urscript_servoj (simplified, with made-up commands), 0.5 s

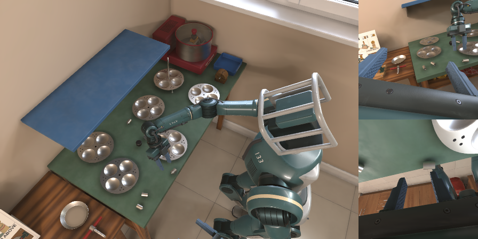R joints 75 2 -71 49 -86 98 69, 501 31 78, -38 27 -88, -40 -91 -11, 44. L joints -27 16 64 144 102 -65 118, 312 345 244, 90 -43 -7, -41 -80 -44, 110. Torso joints 326. Base. Camera 286 592 1242, 15 -58 -80, -97 -25 0
right: servoj([1.3157, 0.0323, -1.2387, 0.8562, -1.4925, 1.7183, 1.2055])
right: rq_move(152)
left: servoj([-0.4676, 0.2868, 1.1092, 2.5104, 1.7852, -1.1390, 2.0649])
left: rq_move(0)
set_torso([0.326])
set_base([0.000, 0.000, 0.0000])

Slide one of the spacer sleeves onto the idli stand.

right: servoj([1.3085, 0.0719, -1.2610, 0.9388, -1.5253, 1.6734, 1.4908])
set_base([0.000, 0.000, -0.0001])
